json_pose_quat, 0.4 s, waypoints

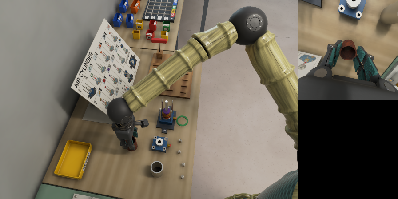R 715 14 68, 0 0 -100, -33 94 0, 45. Base. Camera 403 275 921, 33 -46 -83, -86 -51 -7
{"arm": {"position": [0.715, 0.014, 0.068], "rotation": [0.002, 0.170, -0.986, -0.001], "gripper": 0.045}, "base": [0.000, 0.000, 0.000]}

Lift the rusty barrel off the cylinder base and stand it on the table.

{"arm": {"position": [0.714, 0.014, 0.066], "rotation": [0.000, 0.169, -0.986, -0.002], "gripper": 0.066}}
